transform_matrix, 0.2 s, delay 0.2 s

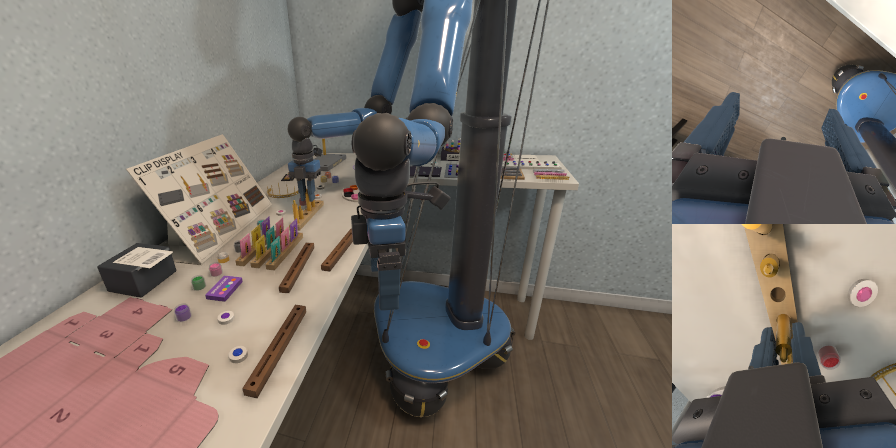R 469 43 64, 0 0 -100, 94 -34 0, 20. L 307 677 146, 0 0 -100, 0 -100 0, 94. Base. Camera 373 1142 473, 1 -90 -43, -100 3 -7
right matrix: 0.344 0.939 -0.003 0.469 0.939 -0.344 -0.002 0.043 -0.003 -0.002 -1.000 0.064; gripper: 0.020
left matrix: 1.000 0.000 0.000 0.307 0.000 -1.000 0.000 0.677 0.000 0.000 -1.000 0.146; gripper: 0.094
base: 0.000 0.000 0.000

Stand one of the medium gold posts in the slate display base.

right matrix: 0.344 0.939 -0.003 0.469 0.939 -0.344 -0.002 0.043 -0.003 -0.002 -1.000 0.080; gripper: 0.007
